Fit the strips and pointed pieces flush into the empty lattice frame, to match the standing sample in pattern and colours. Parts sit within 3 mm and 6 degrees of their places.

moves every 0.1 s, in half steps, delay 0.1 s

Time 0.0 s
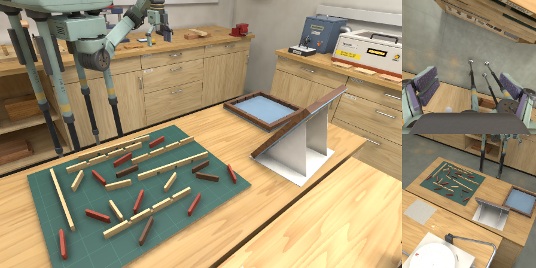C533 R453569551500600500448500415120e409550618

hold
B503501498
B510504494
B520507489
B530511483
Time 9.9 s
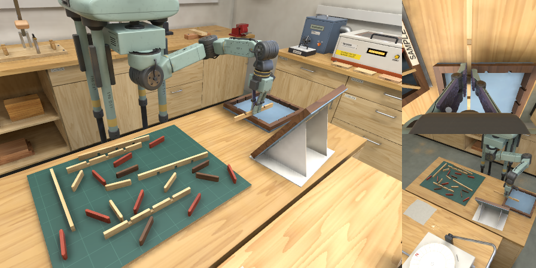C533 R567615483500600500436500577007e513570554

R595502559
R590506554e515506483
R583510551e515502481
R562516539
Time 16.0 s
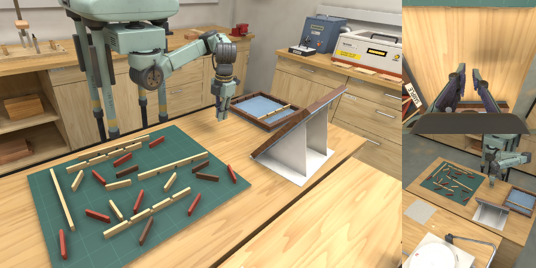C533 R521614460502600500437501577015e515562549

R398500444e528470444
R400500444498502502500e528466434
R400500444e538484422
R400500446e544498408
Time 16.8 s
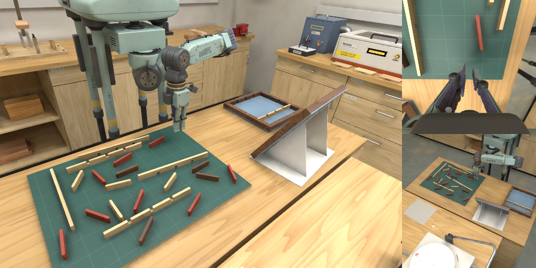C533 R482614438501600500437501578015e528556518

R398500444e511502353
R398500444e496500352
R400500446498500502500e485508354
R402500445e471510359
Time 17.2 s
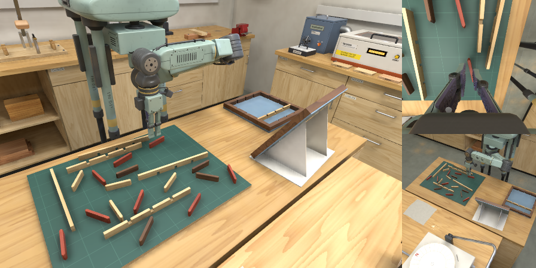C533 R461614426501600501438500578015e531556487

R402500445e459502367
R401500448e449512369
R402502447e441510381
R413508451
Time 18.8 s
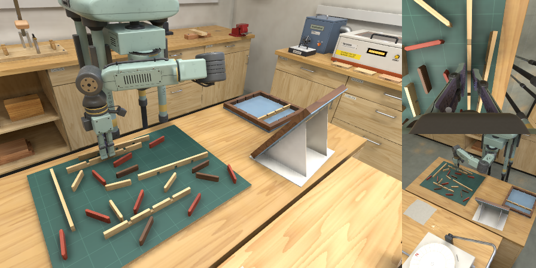C533 R428624407501600500439500579015e512560440

R500512500
hold
R500502500
R500500500500500500485
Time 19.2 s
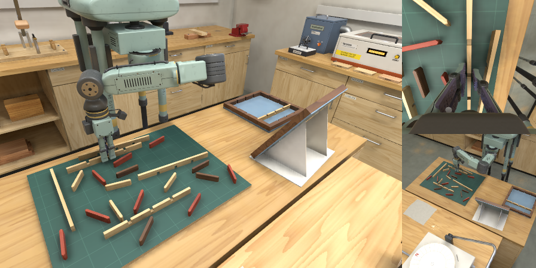C533 R428626407500600500439500579015e512560440

R500500500
hold
hold
hold
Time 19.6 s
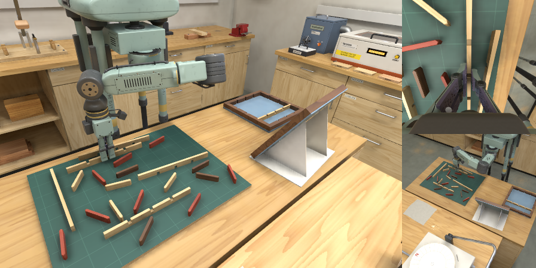C533 R428626407500600500439500579008e512561440

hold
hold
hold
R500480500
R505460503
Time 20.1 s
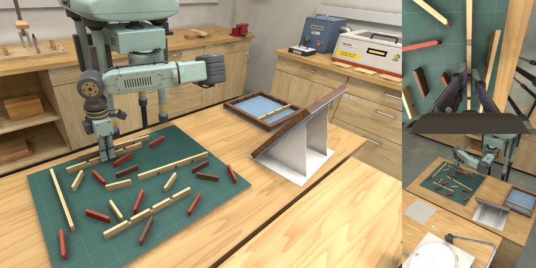C533 R428626407500600500439500579007e512561440

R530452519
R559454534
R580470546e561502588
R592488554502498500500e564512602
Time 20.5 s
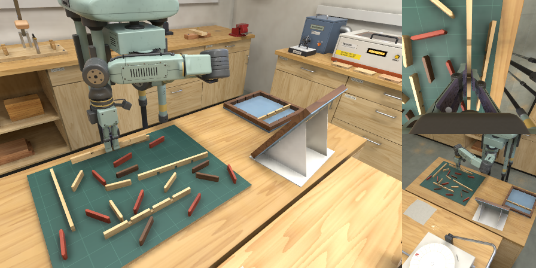C533 R434617411500600499439501579007e517559447

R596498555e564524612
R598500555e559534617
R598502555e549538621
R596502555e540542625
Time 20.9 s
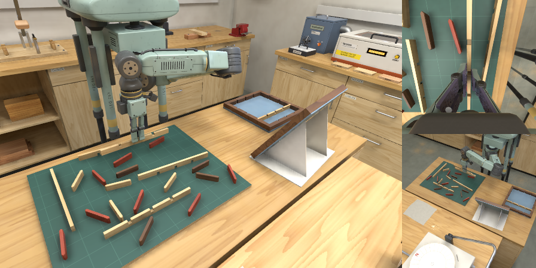C533 R454616422500600499438500578008e530563470

R596502555e526538629
R598500557e511516646
R598500557e495504647
R594500557e480496644
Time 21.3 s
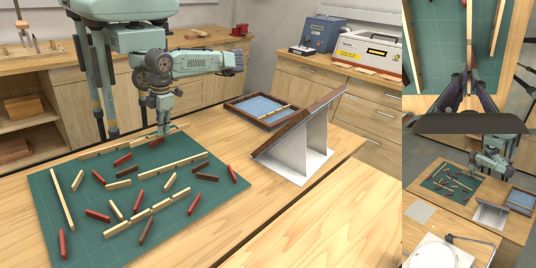C533 R474616434500600500438500578007e535571499

R595502559502498500500e471502640
R595500561e458494634
R593500560e453498619
R593500560e445488608
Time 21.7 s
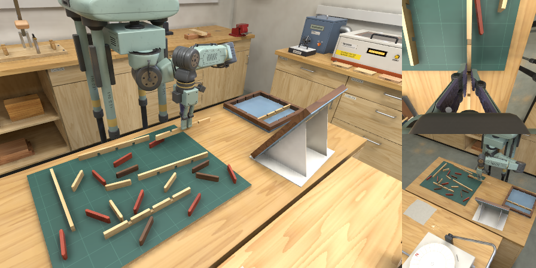C533 R494616447499600500437500578007e529571529

R593500562e447500596
R591500562e446498581
R589500563e446490569
R591500564e452500560
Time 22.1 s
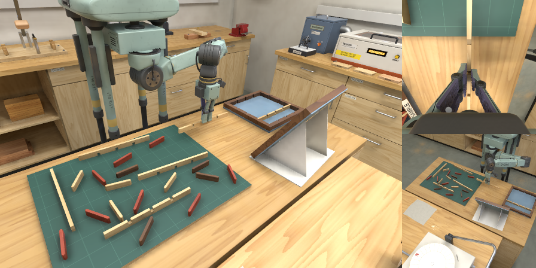C533 R513616460499600500437500578007e518571549

R592500566500498498500e454498549
R592502566e456486539
R592500566e465490531
R591500564e479506520
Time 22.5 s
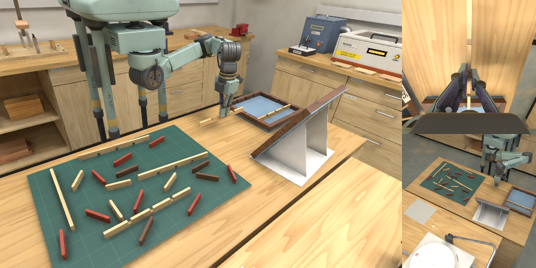C533 R534616476499600500437500577007e506569561

R591500564e487512515
R591500564e492510510
R589500563
R591500564502498498500
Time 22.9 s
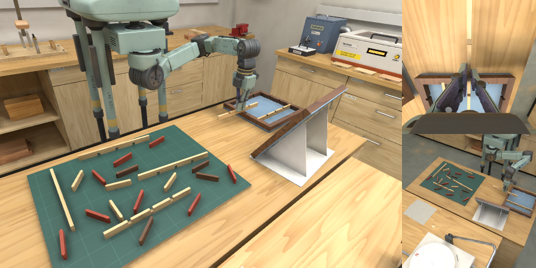C533 R553616490499600500437500577007e504572564

R589500563e511506492
R589502561e512500490
R588506559e516504487
R581510554e517504484
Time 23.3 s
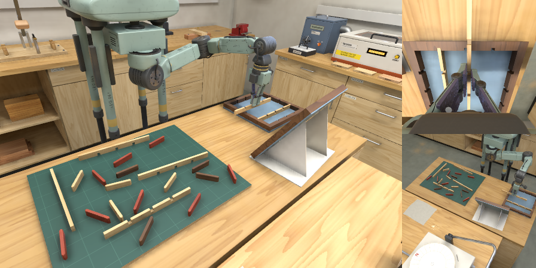C533 R569616502499600500436500577007e505573563

R560516539
R537520522
R518516509
hold
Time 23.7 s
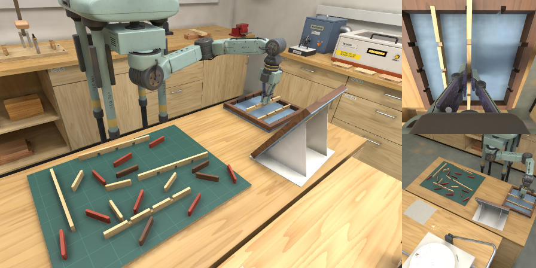C533 R582619511500600500436500577007e508575560

hold
hold
R502500498
R504494497
hold
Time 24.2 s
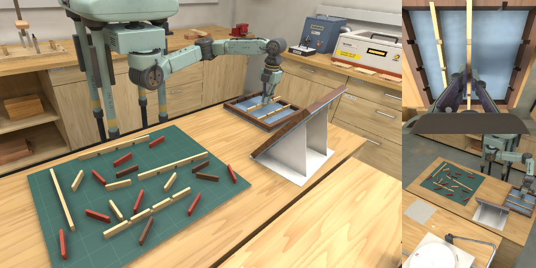C533 R583619512500600500436500577007e508575560

R501496496
hold
hold
hold
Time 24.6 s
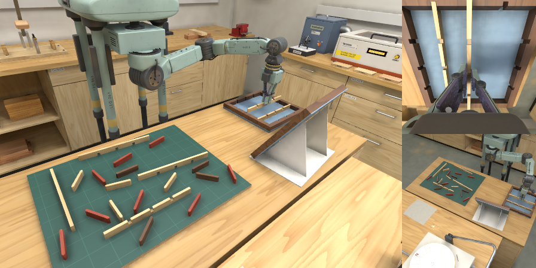C533 R583618512500600500436500577007e509574560

R500502500
R500504500
R500506500
hold
R500502500
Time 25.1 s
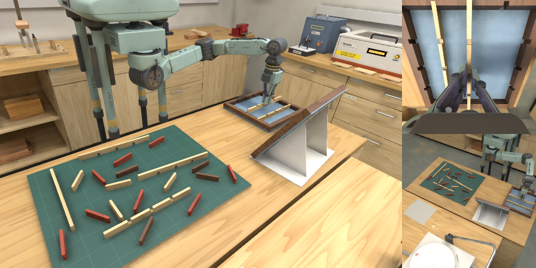C533 R583618511500600500436500577007e509575560

hold
R502502500
R500502502
hold
R496504503
R498504500
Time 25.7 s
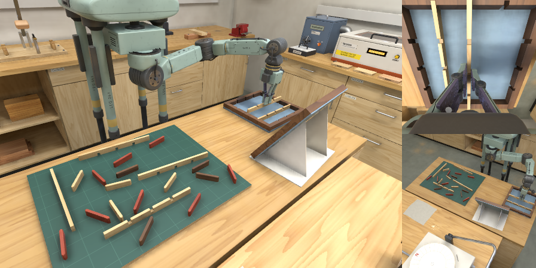C533 R583619512500600500436500577007e509575560

R500502498
R502500498
R502500498
R502500500498500500500
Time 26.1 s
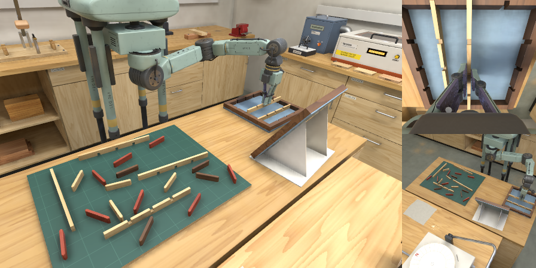C533 R583619512500600500436500577007e509575560

R500502502
hold
R500502500
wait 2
R500506498
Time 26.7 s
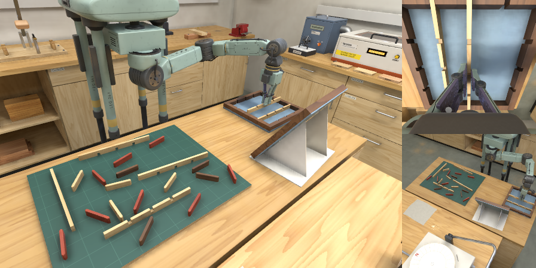C533 R583619512500600500436500577007e509576560

R500512498
R500516500
R502514500
R502514500
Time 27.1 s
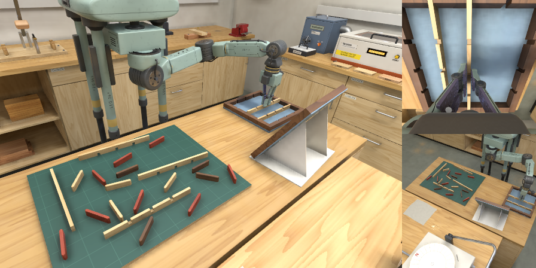C533 R583621512500600500436500577007e509577560

R500512498
hold
R502504500500500500510
R502502500500500500507
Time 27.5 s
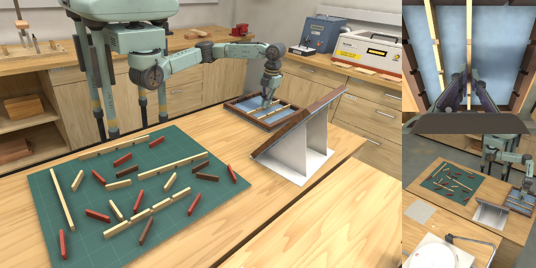C533 R583624512500600500436500577007e509578561

hold
hold
R500496500
R498482498e500484498
